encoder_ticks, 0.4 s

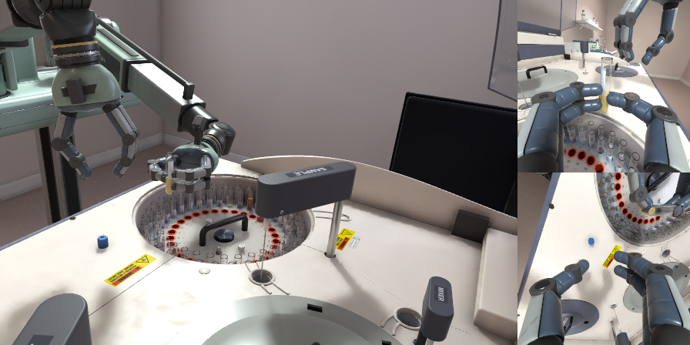R joints 15 103 188 5 -93 -48, 668 -311 138, 18 4 -98, 81 56 17, 34, tips 0 -29 146, 12 22 147, -12 22 146. L joints -14 76 212 98 -62 -16, 708 -214 91, 26 -97 0, -97 -26 0, 4, tips 0 12 130, 12 -9 131, -12 -9 131. Torso joints 654. Camera 1134 -691 388, -43 81 -40, 86 50 8
2214,3218,188,2102,989,1499,34,0,-29,146,12,22,147,-12,22,146,1889,2914,212,3157,1342,1870,4,0,12,130,12,-9,131,-12,-9,131,654

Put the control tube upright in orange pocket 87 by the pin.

2191,3248,196,2097,961,1530,19,0,-18,143,12,16,145,-12,16,145,1889,2914,212,3158,1342,1870,0,0,-4,119,12,4,123,-12,4,123,654
